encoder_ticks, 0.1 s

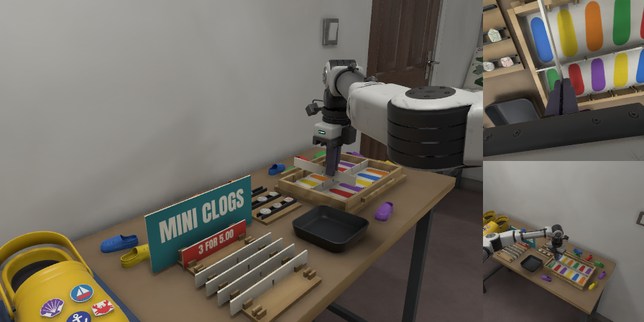R joints -9 84 84 79 -81 -93 -47, 767 -307 77, 4 -2 -100, -37 -93 0, 2. Torso joints 629. Base. Camera 632 492 385, 40 -85 -33, -91 -41 -3
1946,2999,2999,2946,1127,987,1509,2,629,0,0,2048

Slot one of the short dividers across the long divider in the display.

1944,2995,3001,2948,1132,991,1506,0,629,0,0,2048
